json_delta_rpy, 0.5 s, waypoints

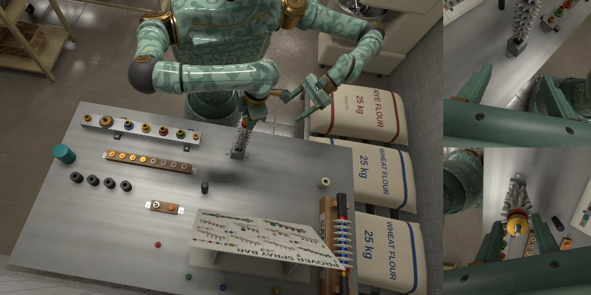R 462 -30 279, 0 -1 -100, 100 -3 0, 41. L 438 147 234, 11 -70 -70, -99 -15 -1, 70. Base. Camera 850 -275 1029, -38 17 -91, 27 96 6

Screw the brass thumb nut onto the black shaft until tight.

{"right": {"position": {"x": -0.3, "y": -0.4, "z": 0.0}, "rotation": {"roll": 0.4, "pitch": 0.5, "yaw": 61.0}}, "left": {"position": {"x": -0.1, "y": -0.2, "z": 0.0}}}
